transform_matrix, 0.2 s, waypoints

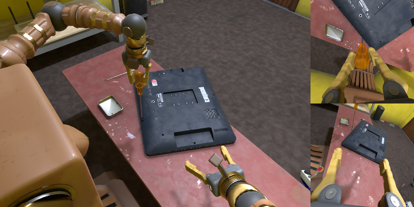R 434 -180 220, 26 84 -47, 96 -25 9, 100. L 441 177 265, 1 0 -100, 62 -78 0, 31. Camera 111 -383 846, 39 55 -74, 81 -59 -1
right matrix: 0.039 0.964 0.265 0.434 0.477 -0.251 0.843 -0.180 0.878 0.094 -0.469 0.220; gripper: 0.100
left matrix: 0.781 0.624 0.006 0.441 0.624 -0.781 0.001 0.177 0.005 0.003 -1.000 0.265; gripper: 0.031

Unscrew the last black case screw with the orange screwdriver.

right matrix: 0.039 0.964 0.264 0.434 0.477 -0.250 0.843 -0.180 0.878 0.093 -0.469 0.220
left matrix: 0.813 0.583 0.006 0.442 0.583 -0.813 0.001 0.178 0.005 0.003 -1.000 0.259; gripper: 0.022
